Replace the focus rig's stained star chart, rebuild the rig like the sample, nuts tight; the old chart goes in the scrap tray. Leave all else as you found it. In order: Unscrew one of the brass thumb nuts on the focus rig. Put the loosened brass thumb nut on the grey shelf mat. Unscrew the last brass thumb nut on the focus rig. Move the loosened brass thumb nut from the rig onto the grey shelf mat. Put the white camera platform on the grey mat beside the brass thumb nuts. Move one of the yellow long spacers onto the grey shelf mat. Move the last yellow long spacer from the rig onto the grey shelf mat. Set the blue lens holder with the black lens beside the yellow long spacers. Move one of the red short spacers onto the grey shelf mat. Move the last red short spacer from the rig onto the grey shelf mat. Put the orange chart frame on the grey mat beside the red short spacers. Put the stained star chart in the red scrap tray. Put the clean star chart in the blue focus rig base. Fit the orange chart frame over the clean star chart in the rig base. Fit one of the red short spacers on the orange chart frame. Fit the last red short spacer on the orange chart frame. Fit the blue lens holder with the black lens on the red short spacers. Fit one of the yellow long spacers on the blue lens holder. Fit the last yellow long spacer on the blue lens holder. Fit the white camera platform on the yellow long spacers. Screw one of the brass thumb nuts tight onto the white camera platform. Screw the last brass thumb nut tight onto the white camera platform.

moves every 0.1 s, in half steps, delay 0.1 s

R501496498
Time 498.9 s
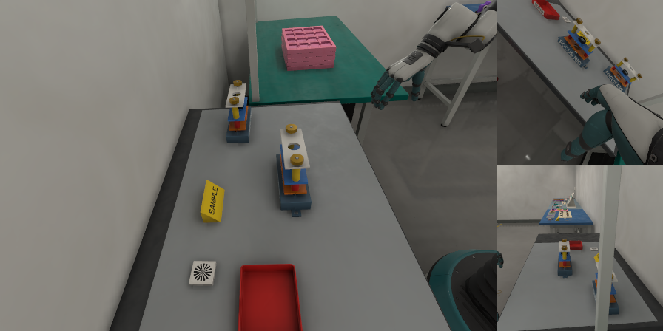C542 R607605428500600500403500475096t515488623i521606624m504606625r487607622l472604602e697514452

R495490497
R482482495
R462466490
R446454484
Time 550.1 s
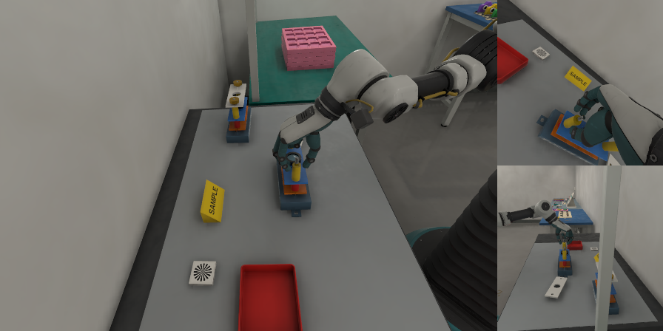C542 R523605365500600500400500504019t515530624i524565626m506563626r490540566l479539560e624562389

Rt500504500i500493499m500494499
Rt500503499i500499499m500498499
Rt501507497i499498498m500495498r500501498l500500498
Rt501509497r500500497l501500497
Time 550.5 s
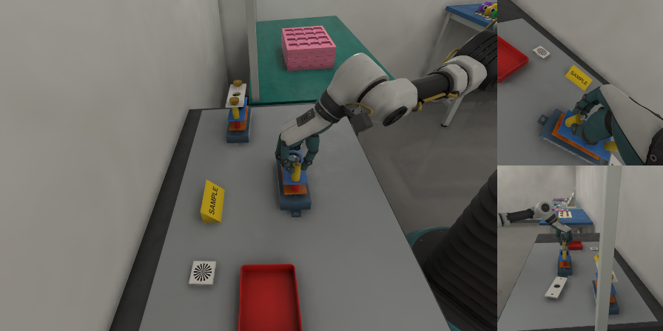C542 R523605365500600500400500504014t515532625i524560625m506560626r490540566l478539559e624562390

Rt501509497i499496499m500494498
Rr500500497l501501497
Rr500500497
R502486500l500500498
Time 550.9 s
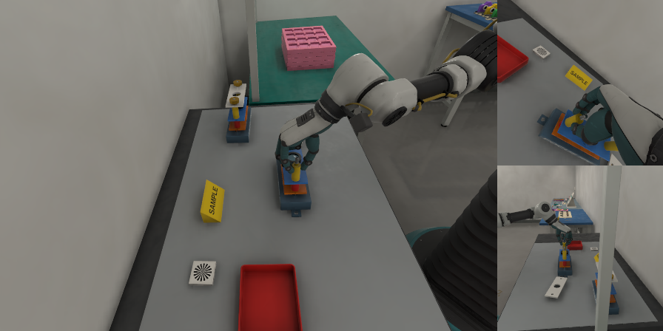C542 R523606365500600500400500504013t515532624i524560625m507560626r490540562l479540556e624562390

R502466500r500500497l500500498
R502440498
R502416498r500501497l500501498
R504410500
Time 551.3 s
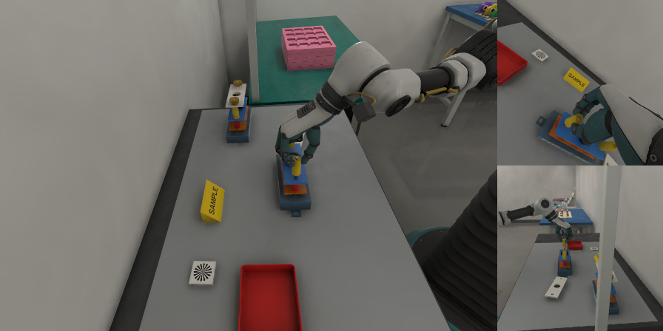C542 R523597365500600500400500504013t515532624i524560625m507560626r490540559l479540553e623561390

R504414500
R511436507r500501499l500501499
R521460516
R539488535
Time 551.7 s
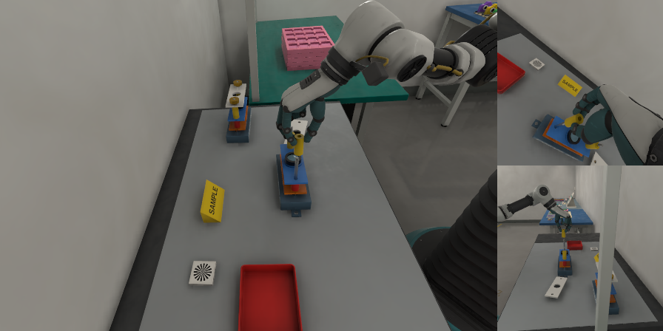C542 R525584367500600500400500504013t515532624i524560625m507560626r490542557l478541552e621560393

R556514551r499501499
R569540562
R569560562
R567574560
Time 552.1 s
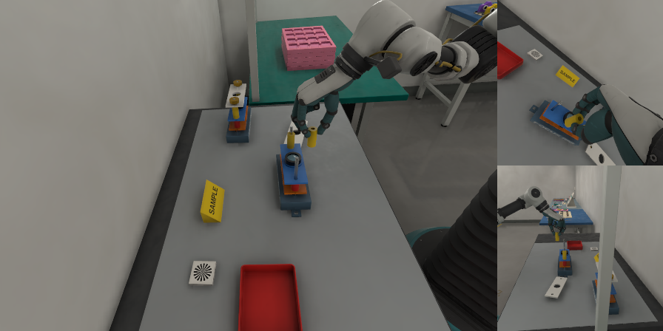C542 R536591377500600500400500504013t515532624i524560625m507560626r490542557l478541552e631566409

R565580560
R565582558
R563582556
R552588547
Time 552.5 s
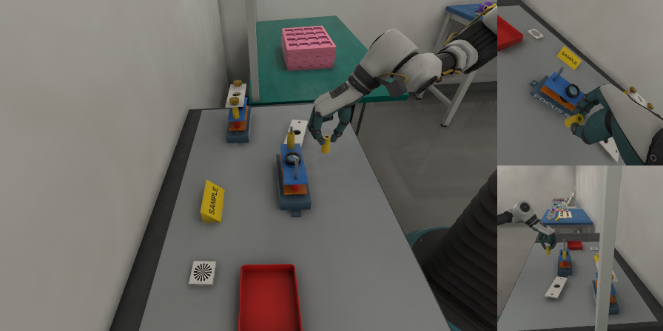C542 R548607389500600500400500503013t515532624i524560625m507560626r490542557l478541552e644567425

R532594529
R515588511
R506566501
R502538498500500500500
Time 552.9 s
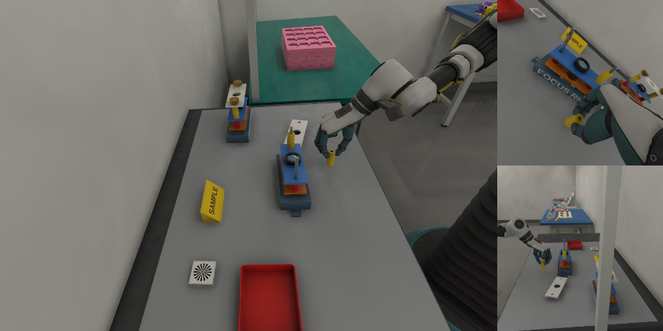C542 R552624393500600500400500503013t515532624i524560625m507560626r490542557l478541552e651569425

R500514498
hold
hold
hold
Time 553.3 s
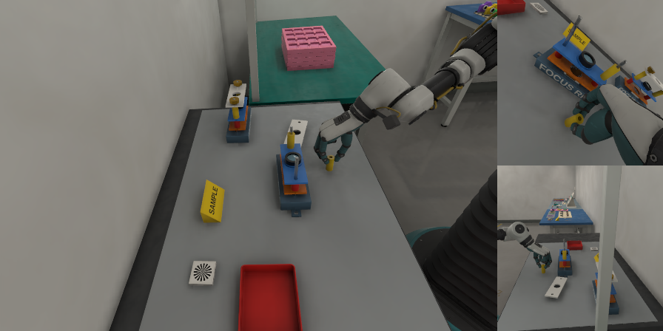C542 R552626393500600500400500503013t515532624i524560625m507560626r490542557l478541552e651570424

hold
R498498498
hold
hold
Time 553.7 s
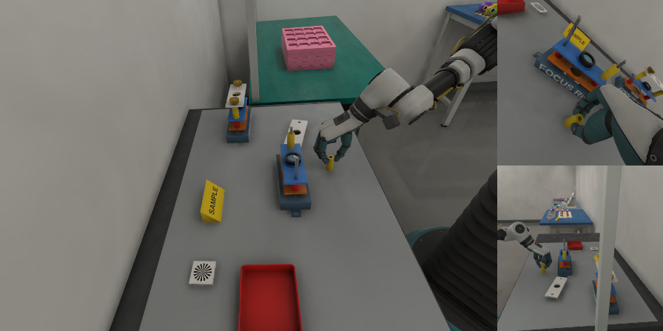C542 R552626393500600500400500503013t515532624i524560625m507560626r490542557l478541552e651570424

hold
Rt500504499i500499500m500497499
Rt499500500i500499500m500499500
Rt500498500i500502500m500502500
Rt500496500i500504500m500505500
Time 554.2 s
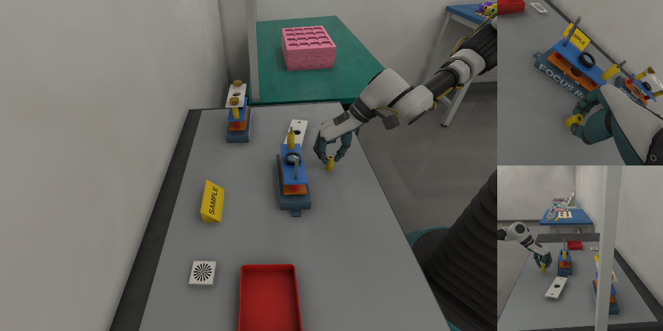C542 R552626393500600500400500503015t515530624i524560626m507560626r490542557l478541552e651570424

Rt500493500i500509500m500510500r500500502l500500502
R500496498t500494500i500507500m500508500r500499504l501498503
R500478498t500498500m500504500l500499503
R500456498r501497504l501497504
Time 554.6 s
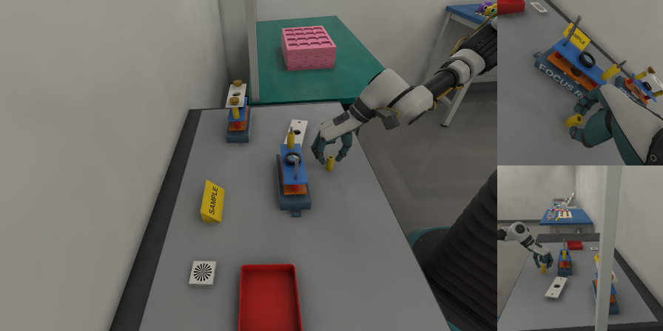C542 R552625393500600500400500504029t515524624i524568626m507569626r490541560l478540555e650570424

R496426500t500501500r500498504
R490404501m499499499l501499503
R466398503r500500502
R441406505r500500502
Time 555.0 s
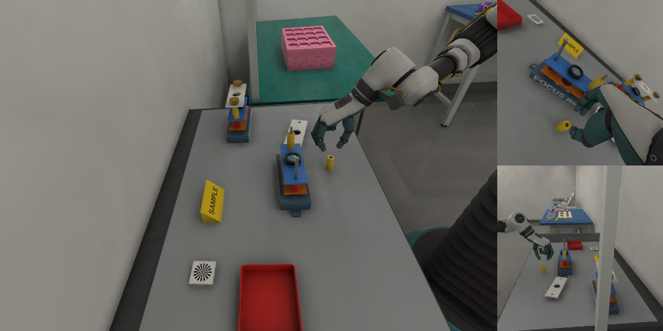C542 R549609393500600500400500504028t515525624i524568626m506568625r490539564l479539558e645565430

R421414507r500501502l500500501
R415420509l500500501
R417434509
R423452507
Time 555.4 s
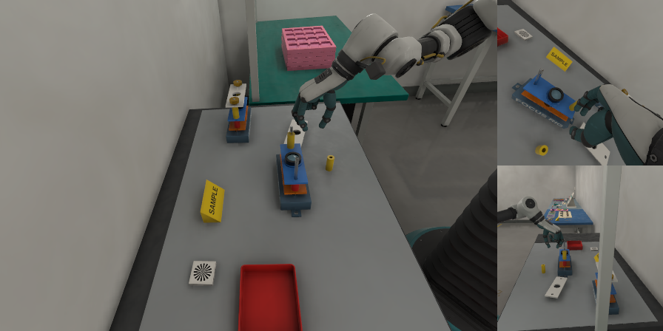C542 R533594395500600500400500503028t515525624i524568626m506568625r490540566l479539559e631559428

R441484505
R457512504
R480542502
R492556501
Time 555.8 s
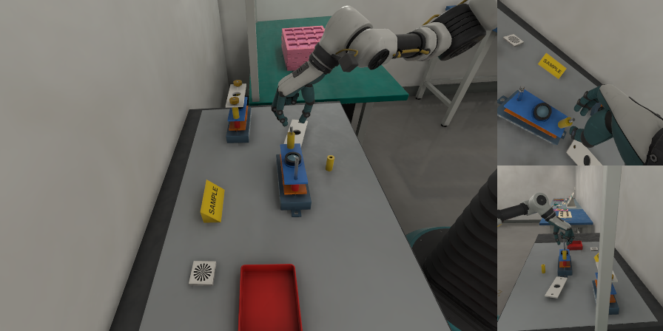C542 R524596396500600500400500503028t515525624i524568626m506568625r490540566l479539559e625558421

R502556498
R504542498t500506500i500493500m500495500
R504524498t500503500i500497500m500499500
R502510500t500506499i499497499m500498499r500500499l500501499
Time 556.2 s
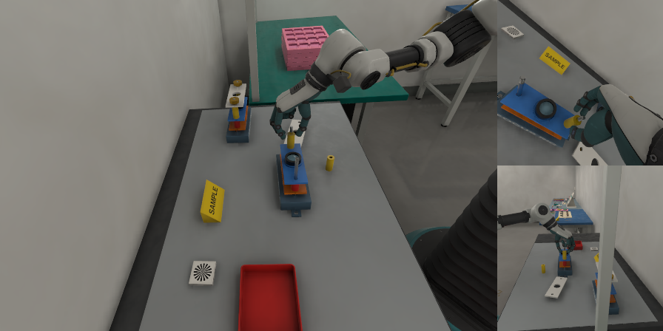C542 R524605396500600500400500503021t515529624i524564626m506565625r490540566l479539559e626560418

Rt500504500i500494500m500496500r500500501l500500501
Ri500495500m500496500r500500501l500500501
Rt500498500r500500501
Ri500496500m500496501
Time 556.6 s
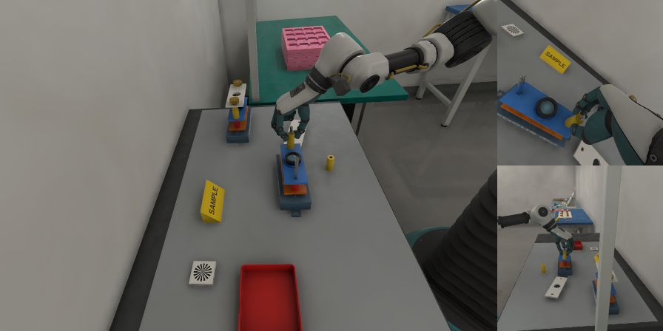C542 R524605396500600500400500503016t515530625i524560626m506562625r490540567l478539560e626560417

hold
Rm500496500
Rt500505499i499498499m500500499r500500499l501500499
Rt501508498i499497498m500499498r500500497l501500497
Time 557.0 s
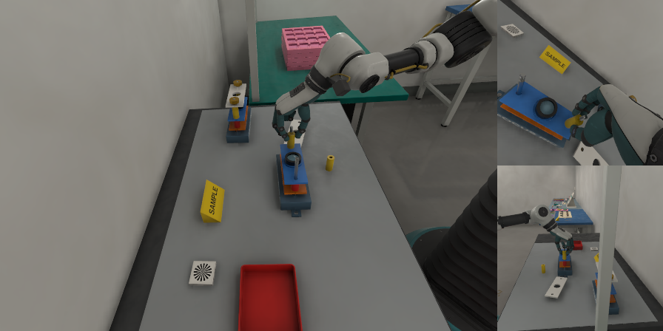C542 R524606396500600500400500503015t515528624i524558626m506559626r490540566l478539560e626560417

Rt500506499i499498499
R506496499i500497499m500498499r500500497
Rt501505499m500497499r500500497l500500497
R504496500t501507499i499496499r500500497
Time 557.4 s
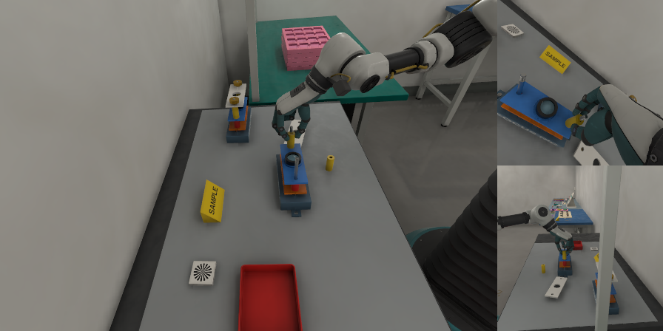C542 R524606396500600500400500504013t515531624i524558625m506560625r490540563l479539557e626560418

Ri499495499m500496499r500500497
Rr500500497l501501498
Ri499495498l501501498
R504484500t501507498m500496498r500501497l501501498
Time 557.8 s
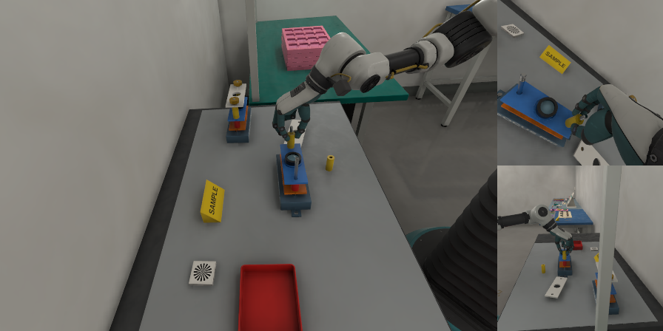C542 R524605396500600500400500503013t515531624i524558626m506560625r490540559l479540554e626560418

R504464500l500501498
R504436500t501508498i499494498
R502416500r500501499
R504410498m500495498l500501499
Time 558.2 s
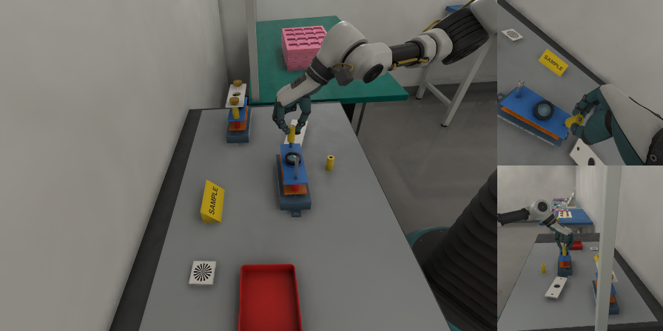C542 R524596396500600500400500504012t515531624i524558625m506560625r490541557l479541552e625558421

R504420498r499501499
R508444501
R514470505t501510497r499501499
R529496513r500502499
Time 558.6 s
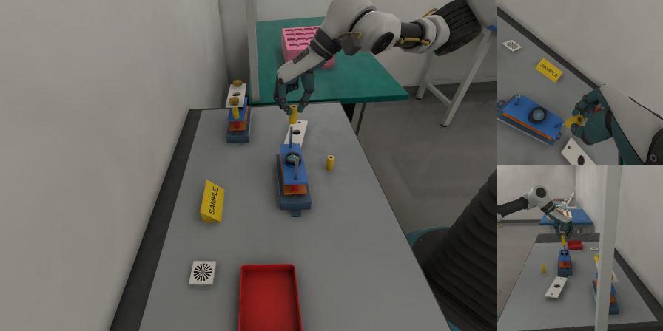C542 R525585397500600500400500504012t515531624i524557625m506559625r490542556l478542551e623555425

R548520522
R569536534
R587548544
R594556546
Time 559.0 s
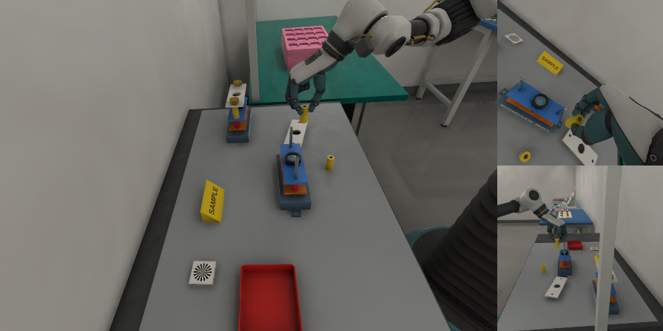C542 R537591403500600500400500504012t515531624i524557625m506559625r490543556l478542551e632551441

R595564544
R587574540
R577588535
R560598527
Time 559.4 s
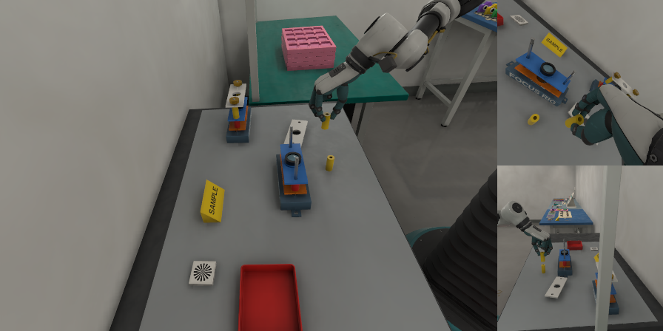C542 R554605411500600500400500503012t515531624i524557625m506559625r490543556l478542551e644544456

R543602518
R525590510
R512568501
R502540498
